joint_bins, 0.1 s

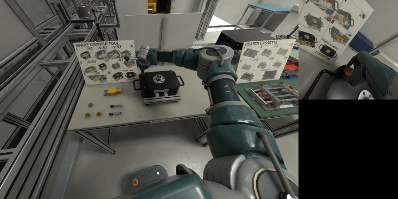R joints 94 32 -107 72 64 -56 66, 724 -155 956, 0 2 -100, 98 -22 0, 13, tips 14 27 124, 17 66 125, 7 45 63, -10 43 56, -22 42 51. Torso joints 707. Base. Head -17 52. Camera 127 -26 1421, 59 -18 -79, -29 -96 0

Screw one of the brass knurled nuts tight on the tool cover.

128 129 129 128 130 131 122 42 128 127 128 128 130 128 128 128 128 128 128 128 128 128 128 128 128 128 128 128 128
